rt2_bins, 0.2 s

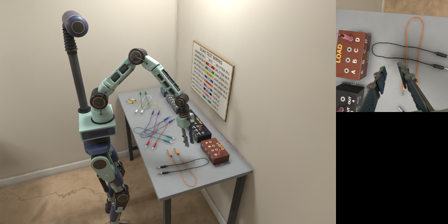R 516 -295 141, 12 -21 -97, -91 -42 -2, 33. Base. Camera 41 -1360 1098, 25 80 -54, 95 -30 0

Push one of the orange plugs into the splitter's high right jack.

0 117 135 124 162 144 103 194 128 128 128
